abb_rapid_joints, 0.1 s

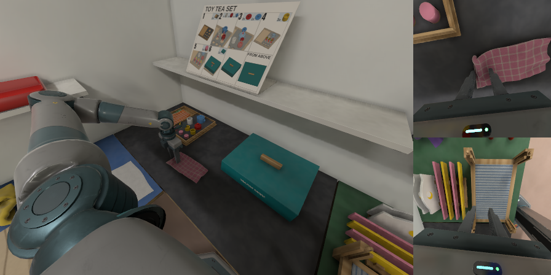R joints 102 79 -88 135 -78 97 -21, 393 -388 982, 0 3 -100, -98 21 0, 37. L joints 98 87 -121 122 -102 69 32, 399 494 774, 1 -2 -100, -10 -100 2, 40. Torso joints 646. Base. Head 38 42. Camera 119 51 1378, 58 46 -67, 62 -79 0
T_ROB_R: MoveAbsJ [102.2,79.3,-88.0,134.8,-77.8,96.7,-21.2], vmax, fine, tool0;
T_ROB_R: g_MoveTo 36.6;
T_ROB_L: MoveAbsJ [98.3,86.6,-121.3,122.3,-102.2,69.1,32.2], vmax, fine, tool0;
T_ROB_L: g_MoveTo 39.7;
Set_torso [646.3];
Set_base [0.0,0.0,0.0];
Set_head [38.0,42.1];

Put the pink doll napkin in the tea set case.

T_ROB_R: MoveAbsJ [102.2,79.3,-87.9,134.8,-77.8,96.7,-21.1], vmax, fine, tool0;
T_ROB_L: MoveAbsJ [98.1,86.7,-121.4,122.4,-102.2,68.5,32.1], vmax, fine, tool0;
T_ROB_L: g_MoveTo 35.7;
Set_base [0.2,0.0,0.0];
Set_head [37.9,42.1];
